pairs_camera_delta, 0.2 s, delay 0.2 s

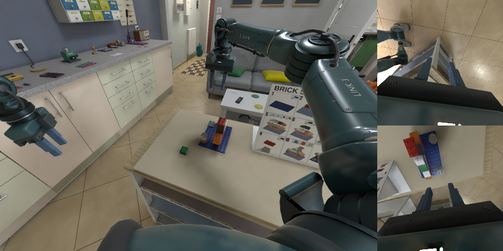R 127 -178 609, -1 76 65, -92 -26 30, 40. L -427 70 446, 11 74 66, -35 -60 72, 40. Base. Head -23 40. Camera 506, 0 -76 -64

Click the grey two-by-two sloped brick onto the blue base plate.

done
